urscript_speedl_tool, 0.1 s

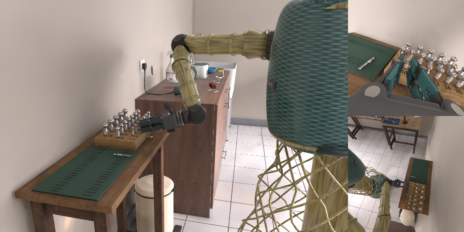R -128 419 1151, -96 25 10, 10 2 99, 16. Camera 510, 0 31 95, 100 0 0

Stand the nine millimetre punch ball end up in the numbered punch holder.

speedl(in_tool([0.007, -0.063, 0.037, -0.06, -0.70, 0.03]), a=5)
rq_move(220)
